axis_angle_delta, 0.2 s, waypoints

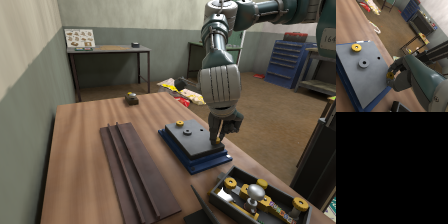R 441 43 59, 1 0 -100, -70 -71 0, 17, tips 16 32 124, 24 63 125, 6 64 125, -10 40 63, -21 39 56. Base. Camera 667 450 361, -17 -88 -45, -98 17 4

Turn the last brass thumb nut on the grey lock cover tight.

position: -0.1 -0.1 0.0; rotation: 0.02 0.01 -1.00 29.8; gripper: 0.2; thumb: 0.1 2.1 -0.8; index: -0.2 -1.1 -0.4; middle: 0.0 -1.1 -0.5; ring: 0.0 0.0 -0.2; little: 0.1 0.1 -0.3
